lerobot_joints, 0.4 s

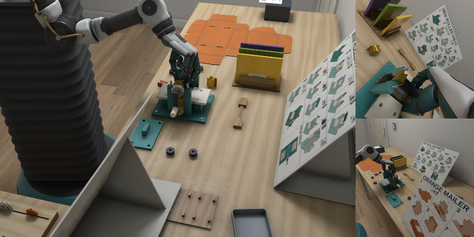R joints 21 7 89 -19 -77 7, 529 -362 111, -9 -33 -94, 97 -26 0, 22, tips 15 29 124, 24 65 126, 7 66 125, -10 42 56, -22 42 51. Torso joints 428. Base. Camera 521 -1348 720, -1 79 -61, 100 0 -1
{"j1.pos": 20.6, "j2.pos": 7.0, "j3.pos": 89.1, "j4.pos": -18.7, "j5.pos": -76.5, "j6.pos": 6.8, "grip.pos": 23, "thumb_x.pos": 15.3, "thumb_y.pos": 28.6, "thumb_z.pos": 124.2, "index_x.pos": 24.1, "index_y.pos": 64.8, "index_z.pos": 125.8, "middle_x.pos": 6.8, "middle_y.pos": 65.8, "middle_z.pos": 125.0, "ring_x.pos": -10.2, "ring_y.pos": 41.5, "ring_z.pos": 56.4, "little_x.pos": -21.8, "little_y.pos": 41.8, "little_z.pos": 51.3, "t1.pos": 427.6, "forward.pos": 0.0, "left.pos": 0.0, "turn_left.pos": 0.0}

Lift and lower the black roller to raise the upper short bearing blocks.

{"j1.pos": 21.4, "j2.pos": 7.0, "j3.pos": 88.7, "j4.pos": -18.7, "j5.pos": -76.8, "j6.pos": 6.6, "grip.pos": 7, "thumb_x.pos": 17.0, "thumb_y.pos": 51.0, "thumb_z.pos": 116.4, "index_x.pos": 22.1, "index_y.pos": 50.8, "index_z.pos": 121.8, "middle_x.pos": 6.1, "middle_y.pos": 55.4, "middle_z.pos": 121.2, "ring_x.pos": -10.2, "ring_y.pos": 43.5, "ring_z.pos": 55.4, "little_x.pos": -21.5, "little_y.pos": 41.9, "little_z.pos": 50.9, "t1.pos": 427.7, "forward.pos": 0.1, "left.pos": 0.0, "turn_left.pos": 0.0}
